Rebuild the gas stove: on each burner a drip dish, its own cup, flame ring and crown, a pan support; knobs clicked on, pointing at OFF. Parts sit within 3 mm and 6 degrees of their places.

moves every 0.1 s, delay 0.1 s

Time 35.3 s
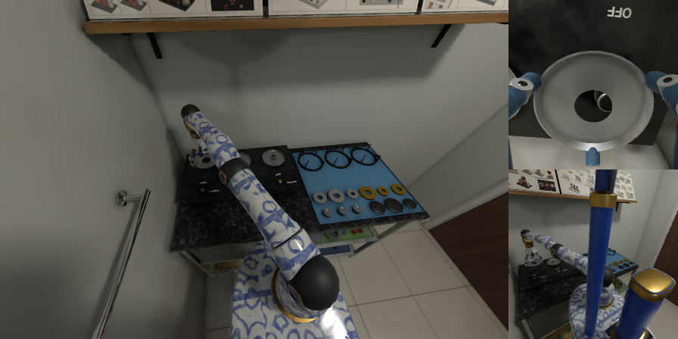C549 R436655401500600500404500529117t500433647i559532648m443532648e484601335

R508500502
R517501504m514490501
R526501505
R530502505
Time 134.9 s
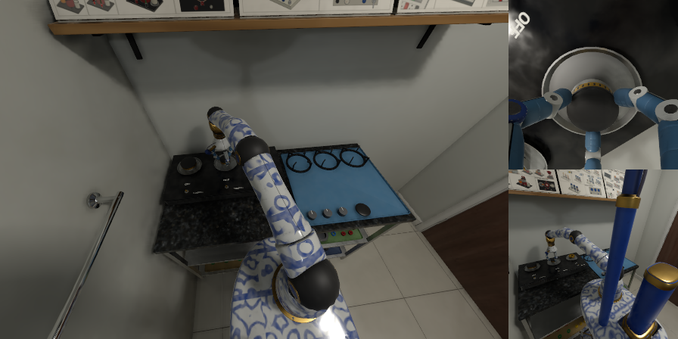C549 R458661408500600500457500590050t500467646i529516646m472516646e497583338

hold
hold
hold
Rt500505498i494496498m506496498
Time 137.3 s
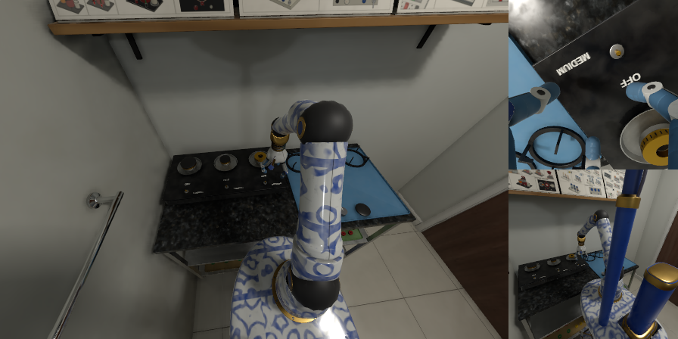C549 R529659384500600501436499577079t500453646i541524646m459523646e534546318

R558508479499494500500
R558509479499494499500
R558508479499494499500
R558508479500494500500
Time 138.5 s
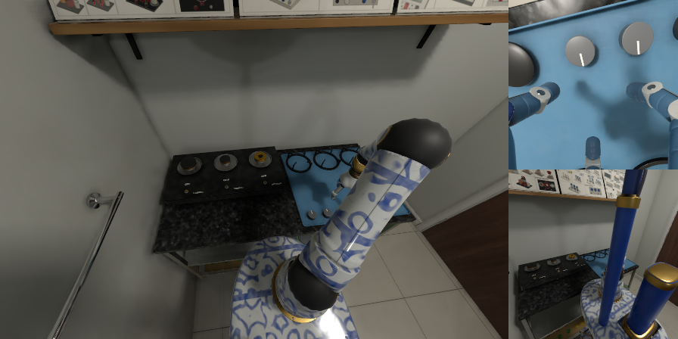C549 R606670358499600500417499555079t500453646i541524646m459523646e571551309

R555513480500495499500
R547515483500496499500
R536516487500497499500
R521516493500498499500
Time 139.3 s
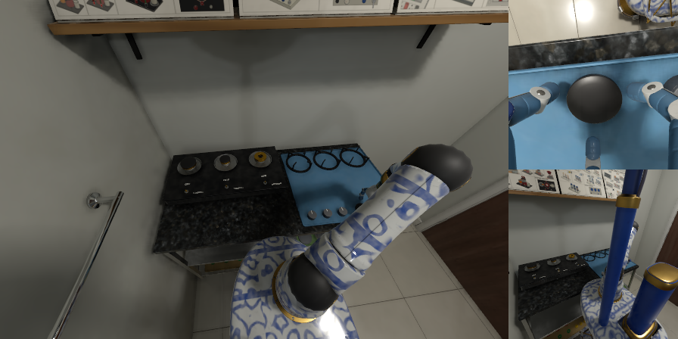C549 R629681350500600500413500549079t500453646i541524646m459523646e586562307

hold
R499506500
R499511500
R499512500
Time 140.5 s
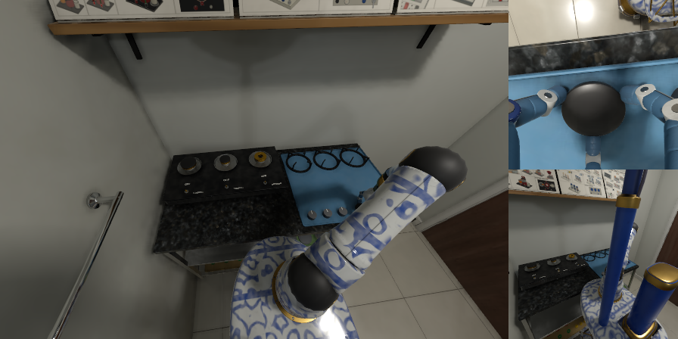C549 R629686349500600500413500549062t500461646i534520646m466519646e588565309

R500499500
R498492501
R494483503
R481478511
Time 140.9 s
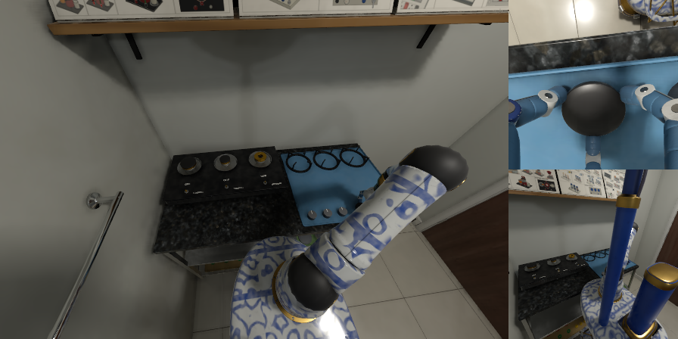C549 R628682350500600500413500549062t500461646i534520646m466519646e586563308

R467476520
R456478527
R450481530
R447484532
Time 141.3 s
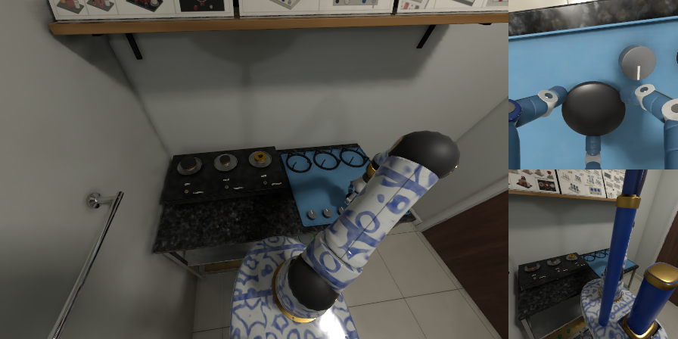C549 R610673360501600500413500549062t500461646i534520646m466519646e574555311

R446485533
R447486532
R447487532
R447487532
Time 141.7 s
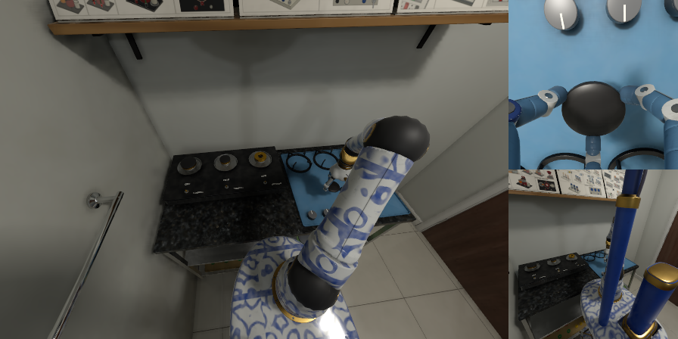C549 R587667374500600500413501549062t500461646i534520646m466519646e562552316

R447486533
R447486532
R447487532
R447487532501500500500
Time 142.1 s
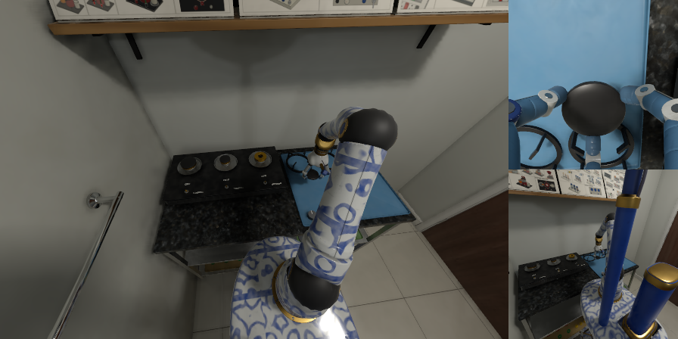C549 R563661388500600499413501549062t500461646i534520646m466519646e551552322

R447487532
R447487532
R447486533
R447487532
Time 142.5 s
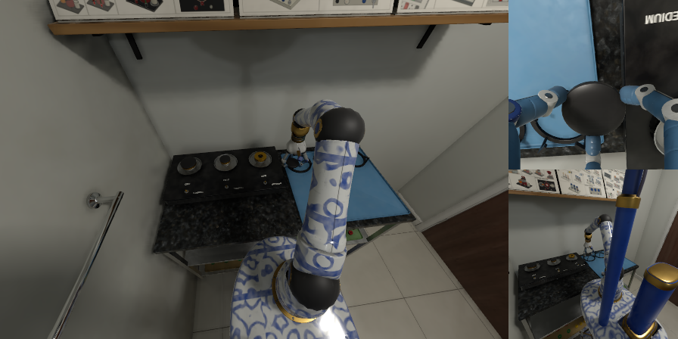C549 R540655402501600499413501549062t500461646i534520646m466519646e541556329

R447488532501500501500m512492497
R447489532
R448491531
R454496528
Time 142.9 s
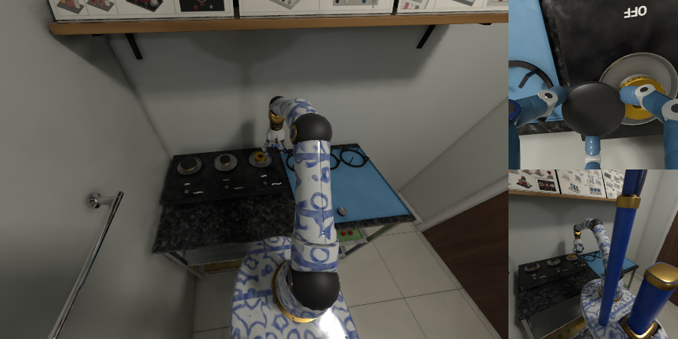C549 R517651416500600499413500549062t500461646i534520646m466519646e529567338

R463502523
R478508514
R490511507
R497507502
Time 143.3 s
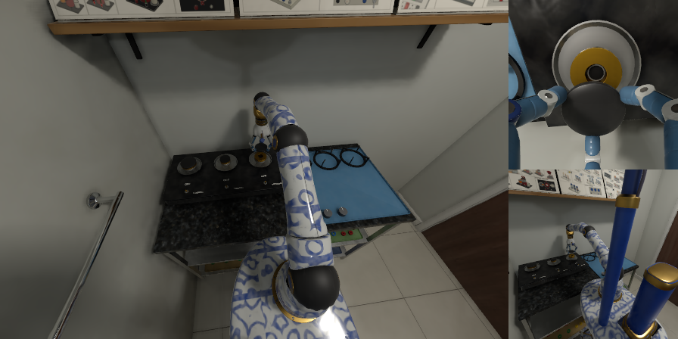C549 R506654422500600500413500549062t500461646i534520646m466519646e523578343

R499503500
R500500500
hold
R501500499
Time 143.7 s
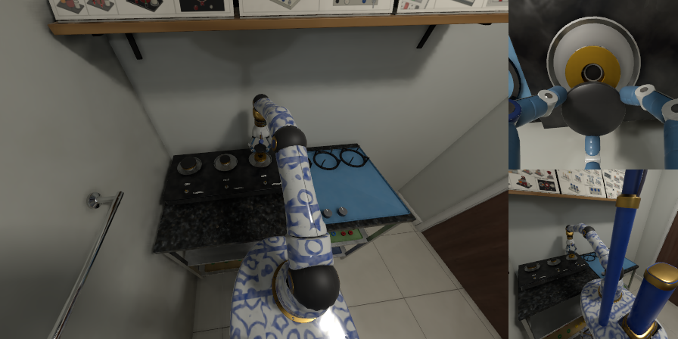C549 R505654422500600500413500549062t500461646i534520646m466519646e523578343

R500502492i488492497
R500503484
R501503483
R501504487
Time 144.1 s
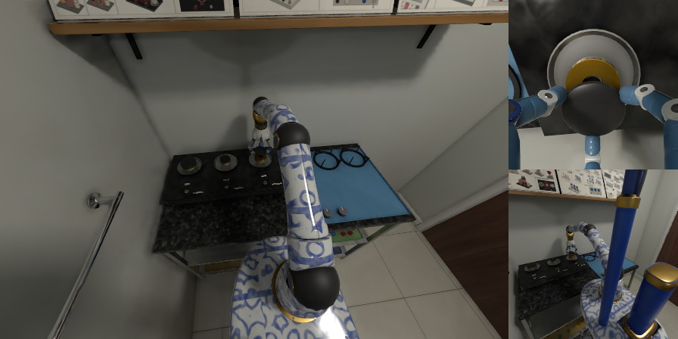C549 R505656417500600500413500549062t500461646i534519646m466519646e524572340

R500506492
R500506494
R500505497
R501506499
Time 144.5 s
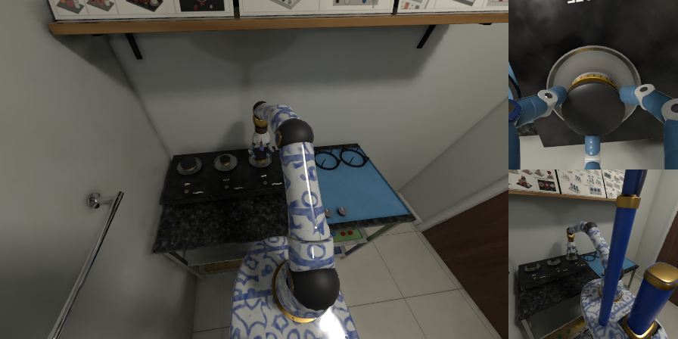C549 R505659415500600500413500549062t500461646i534519646m466519646e524570339

R500507500
R500506500
R500503500
hold
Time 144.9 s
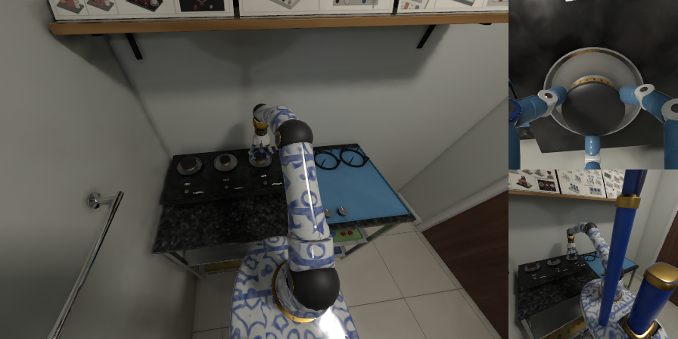C549 R506661415500600500413500549062t500461646i534519646m466519646e524571340

hold
Rt500508498i491494498m510495498
Rt500503500i497498500m503498500
Rt500499500i501500500m499500500
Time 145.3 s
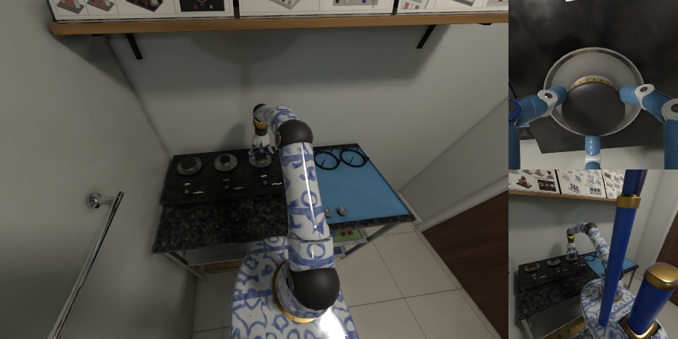C549 R506661415500600500413500549063t500461646i534519646m466519646e524571340

Rt500498500i501501500m499500500
R500500500t500498500i501501500m498501500
R500498500t500498500i502501500m498501500
R500490500t500495500i505503500m495503500
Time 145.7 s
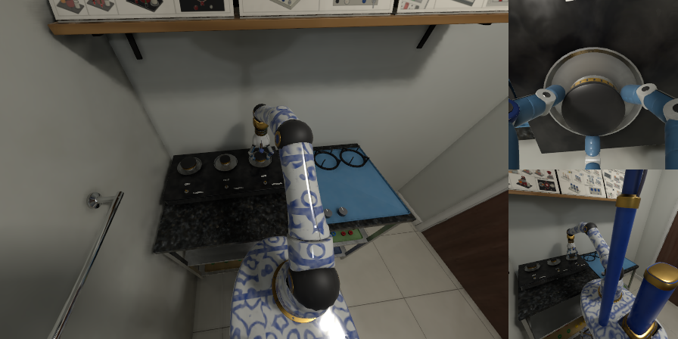C549 R506661415500600500413500549067t500458646i536521646m464520646e524571339

R503482500t500498500i502501500m498502500
R517478503500495500500t500493500i506504500m494504500
R533479506500488500500t500489500i510506500m490506500
R545488509500480500500t500484500i514508500m486508500
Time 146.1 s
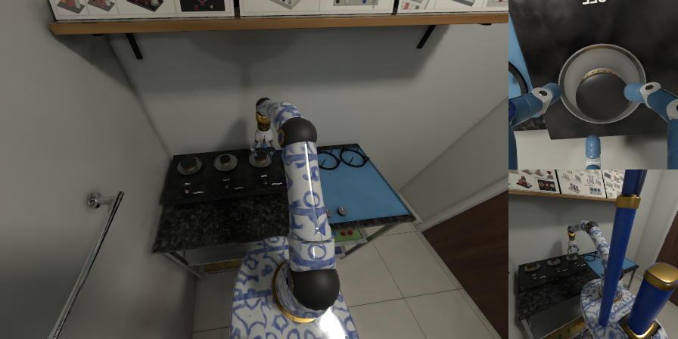C549 R513652416500600500409500541082t500451646i542524646m458524647e528568338

R551497510499474499500t500482500i516509500m484509500
R552503511499472499500t500481500i516509500m484510500
R552507510499472500500t500482500i516510500m484510500
R552509510500472500500t500483499i516510499m484510499
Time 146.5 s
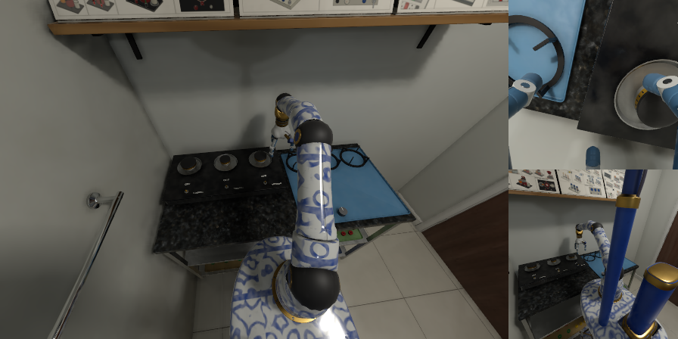C549 R535653421499600499400499502127t500427647i561535647m438536647e540573341

R551512510500472499500t500486497i515509496m485508496
R550517509500471499500t500490497
R546523509500472500500t500493497
R536529508500478500500i502501499
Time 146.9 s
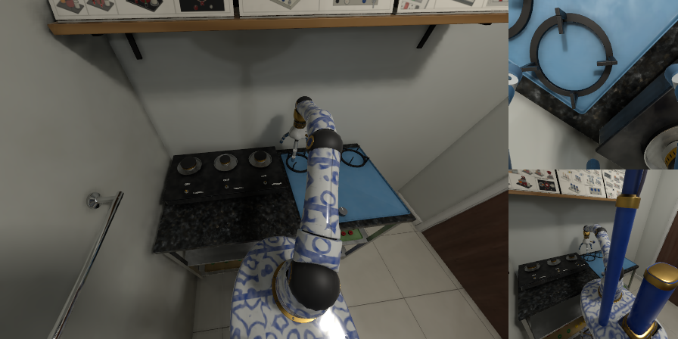C549 R556660425499600499408499460142t500412644i576544643m424543644e551585345

R525532506500484499500t500499500
R513527503501492499500t500501500
R505519501
R500510500t500501500
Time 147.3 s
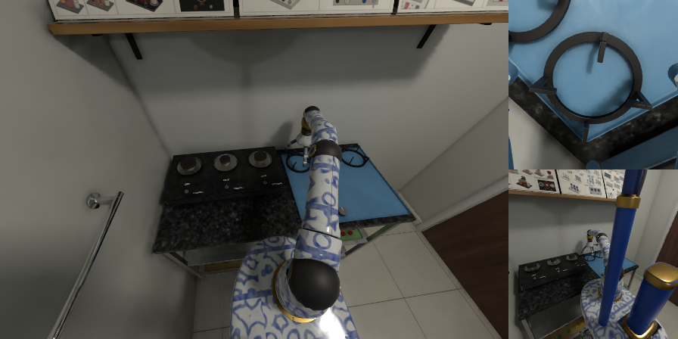C549 R564672426499600500415499447142t500412643i576544643m424544643e554594347

hold
hold
hold
R500508500500495500500
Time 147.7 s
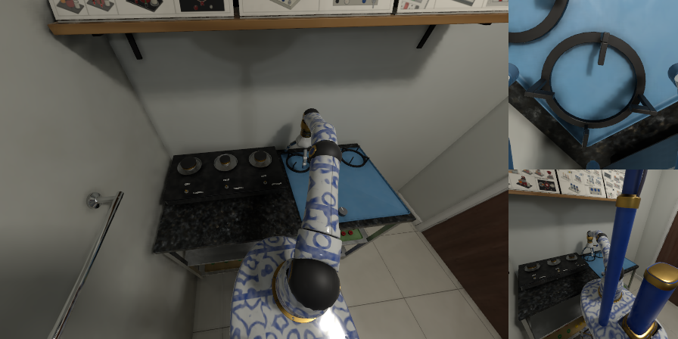C549 R563673426500600500415500447142t500412643i576544643m423544643e554594347

R500516501500491500500
R500519501500493500500
R500517500
R500515500
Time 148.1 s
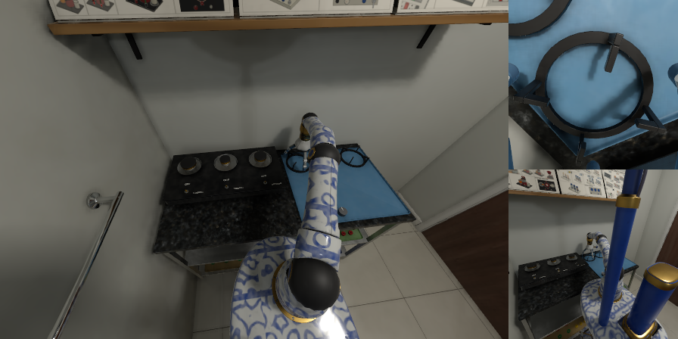C549 R563680426500600500420500440142t500412643i576544643m423544643e554598348

R500514500
R500512500
R500510500
R500508500
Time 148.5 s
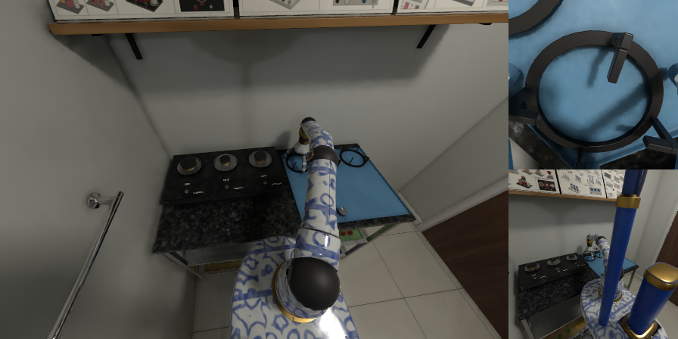C549 R563686426500600500420500440142t500412643i576544643m423544643e554601348

R500507500t500502502i497498502m503499502
R500504500t500508503i495497503m505498503
Rt500506503
Ri495497503m506497503
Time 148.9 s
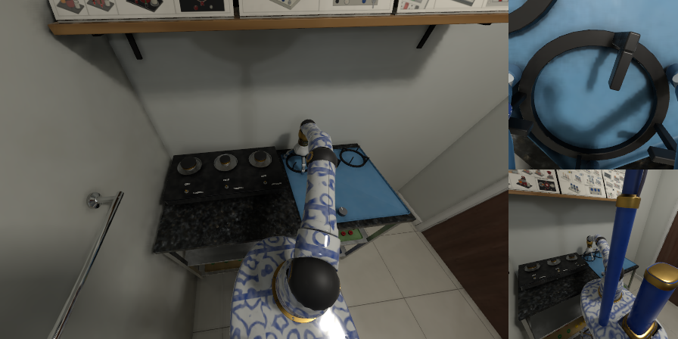C549 R563687427500600500420500440142t500416645i575543644m425543644e554602349

Rt500497499i499499501m506496503
R500502500m506496502
hold
hold
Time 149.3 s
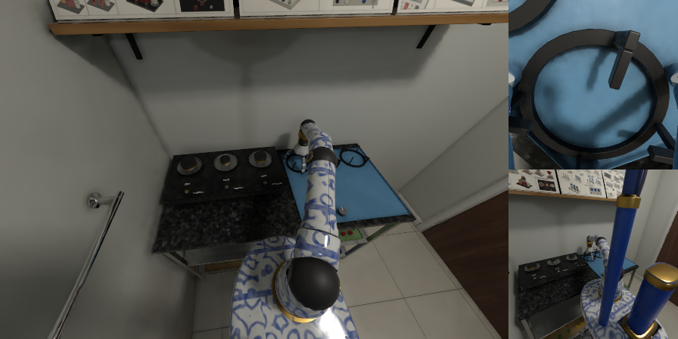C549 R563687427499600500420500440142t500414644i575543645m426542645e554602349

Rm503499502
R501500500m502499502
Rt500504502i495497502m500501500
R501500500t500509504i488494505m506497503
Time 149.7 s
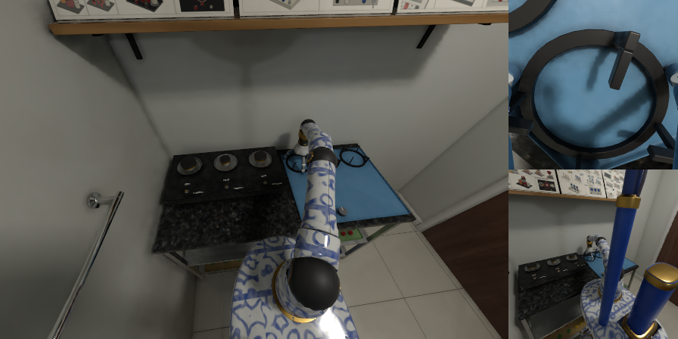C549 R563687427499600500420499440142t500414645i575543645m426543645e554602349

Rt500514505i483490507m513493505
Rt500513504i481489506m515491505
Rt500513504i483488506
Rt500513504i483487506m512493504
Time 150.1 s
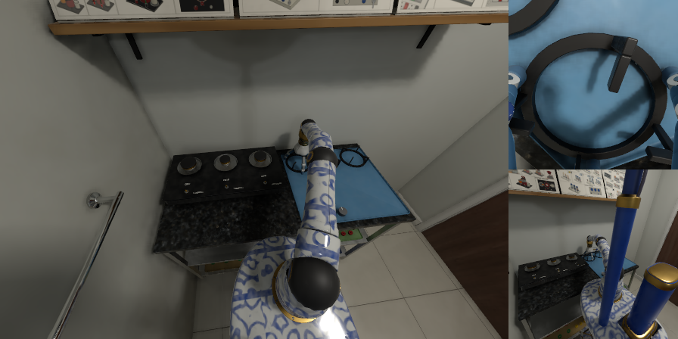C549 R563687427499600500420499440142t500418647i571543646m430540646e554602349

R500501500
Ri484486506
hold
hold
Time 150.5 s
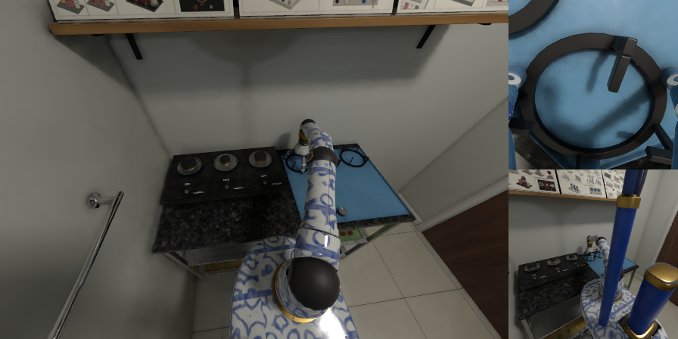C549 R563687427500600500420500440142t500418647i571542646m430540646e554602349

R500500500
hold
R500499500
R500497500i484485506
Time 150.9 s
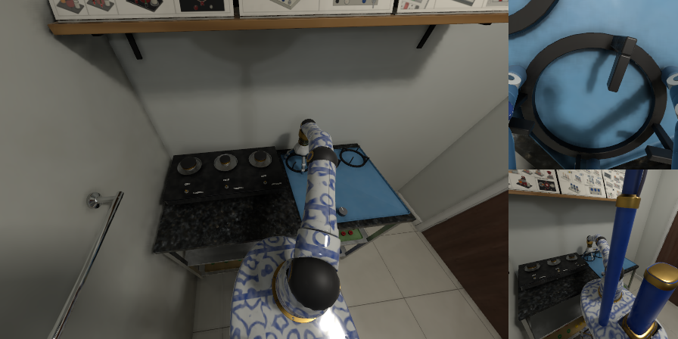C549 R563687426500600500420500440142t500418647i571542646m430540646e554601348

R500489500
R499478499
R495463498
R489450498
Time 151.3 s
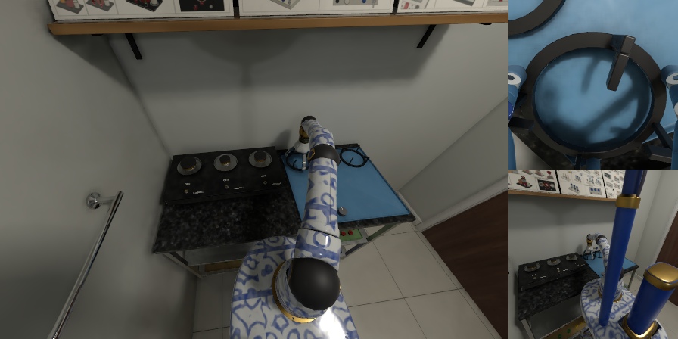C549 R562678426500600500420500440142t500418647i571541646m431540647e554595347

R477446496
R465450493
R453460491
R443471489500499500500
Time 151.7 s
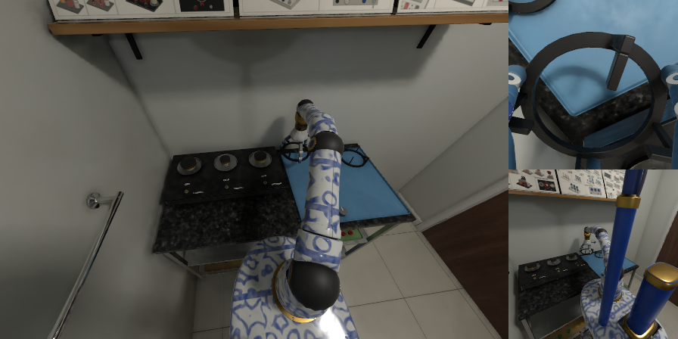C549 R548658424500600500420500440142t500418647i572541646m431540647e548580343

R438483488t501514504i484485505m510494503
R437491488
R436496489
R435497489
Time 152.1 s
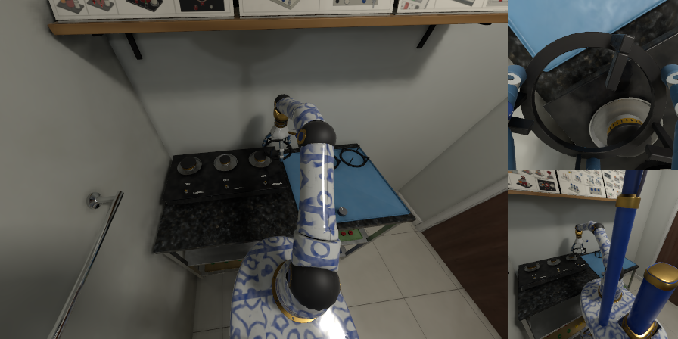C549 R521653419501600500421501439142t500418647i572541646m431540647e536571340

R436497488
R437497488500499501500
R436498488t501514504m508494503
R436499489
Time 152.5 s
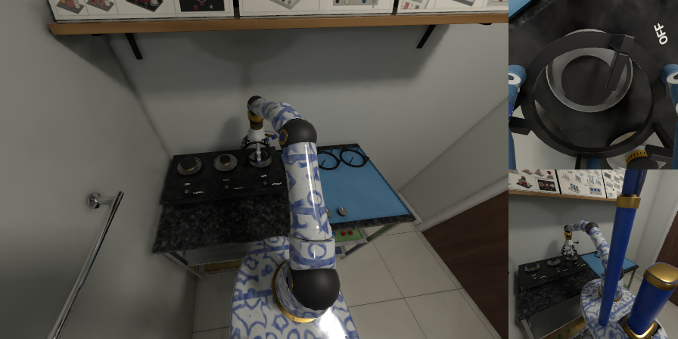C549 R493652413500600500421500439142t500418647i572541646m431540647e523570339

R436500489
R439502489
R447506490
R458510492
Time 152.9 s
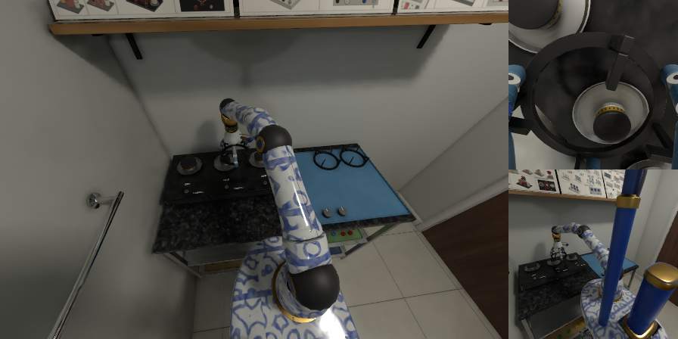C549 R467654408501600500421500439142t500418647i571541646m431540647e508576339

R474513496
R489513498
R498508499
Rt501515504i484485506m507495503
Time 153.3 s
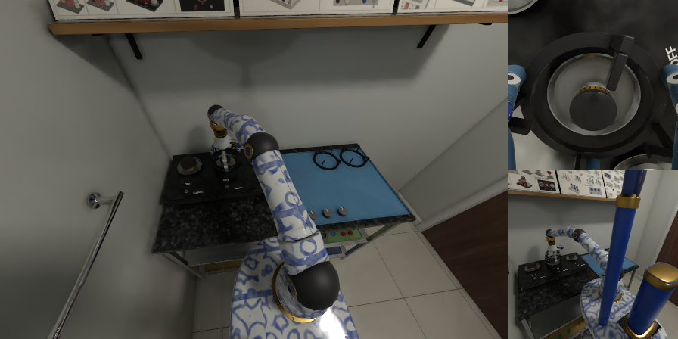C549 R460659407500600500421500438142t500418647i571541646m430540647e504581340

Rt501515504
Rt501515504i484484506
R500499500t501514504
R497502501t501515504
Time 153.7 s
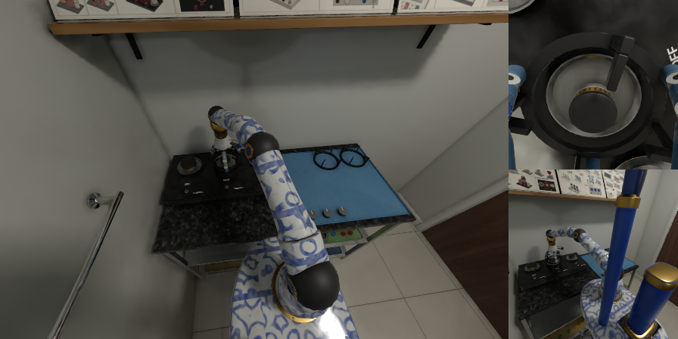C549 R460659407500600500421500439142t500418646i571541646m430540647e504581340

R495505501t501515504
R496507501t501515504m507496502
R498508500t501515504
R499507500t502515504
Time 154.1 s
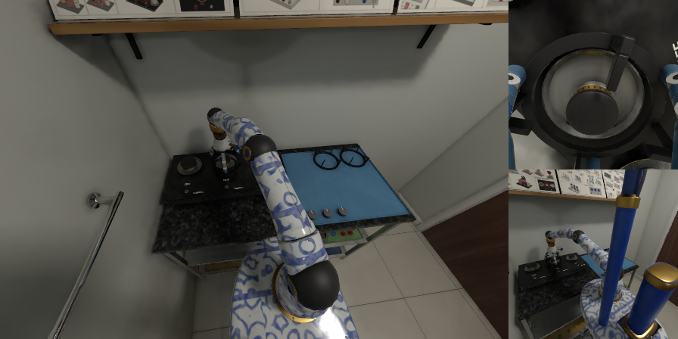C549 R459663407500600500421500439142t500418646i572541646m430540647e502584340

R499505500t502515504m506496502
R500504500t502515504
R500504500t502515504
Rt502515504
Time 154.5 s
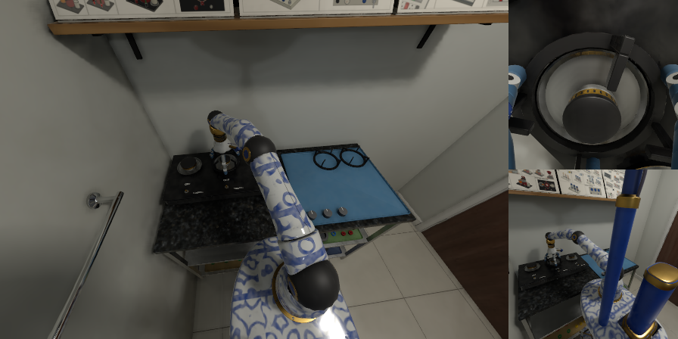C549 R458666408500600500421500439142t500418647i572541646m430540646e502585341

Rt502515504
Rt502515504
Rt502515504
Rt502515504
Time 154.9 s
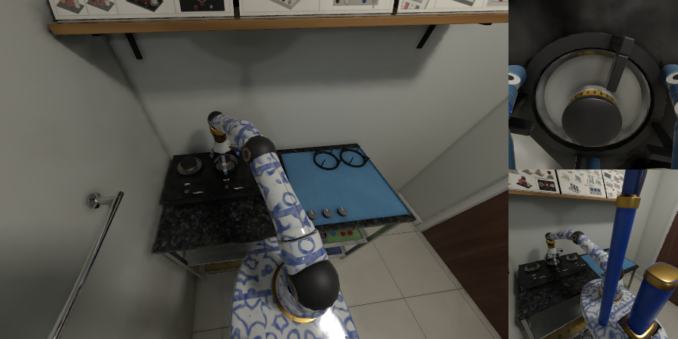C549 R458666408500600500421500439142t500418647i572541646m430540646e502585341

R500501499t502515504m505496502
R501504499t501511504i488489505m504497502
R501504499t501504501i496496502m501499501
R500503500t500498499i502502499m500501500
